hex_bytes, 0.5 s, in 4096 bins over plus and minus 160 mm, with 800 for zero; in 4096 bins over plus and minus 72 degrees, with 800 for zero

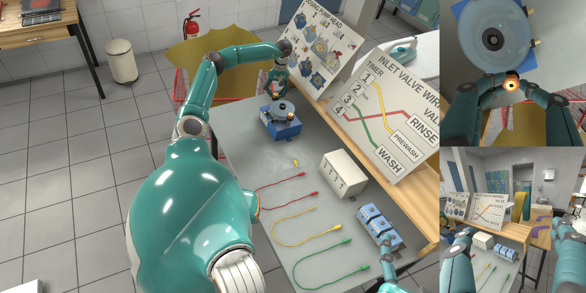R 404 623 221, 66 7 74, 75 -4 -66, 126, tips 0 -75 146, 12 74 147, -12 74 147. L 246 910 1090, -1 100 0, -100 -1 4, 17, tips 0 18 144, 12 -18 145, -12 -16 145. Base. Camera 1050, -1 76 65, 100 1 0

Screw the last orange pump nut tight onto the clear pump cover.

8008008008008008000008008008008008008008008008007EC7F97FF806804D41FB180083581D8007E48138007D3810800800800
